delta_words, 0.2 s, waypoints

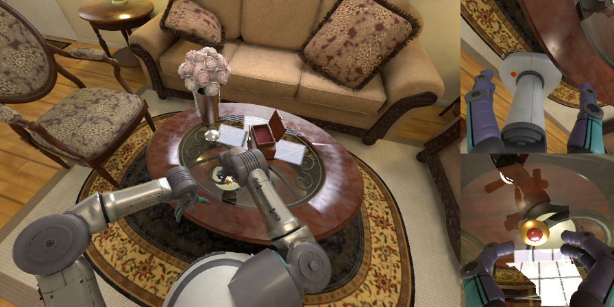R -9 762 406, 0 100 0, -95 0 31, 42, tips 0 -27 84, 8 27 85, -8 27 85. L -113 565 200, 0 100 0, 89 0 46, 83, tips 0 50 96, 8 -49 97, -8 -49 97. Camera 778, 0 81 59, 100 0 0

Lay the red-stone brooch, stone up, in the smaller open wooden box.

R right 1 down 6 open 1t500500500i500500500m500500500 L right 0
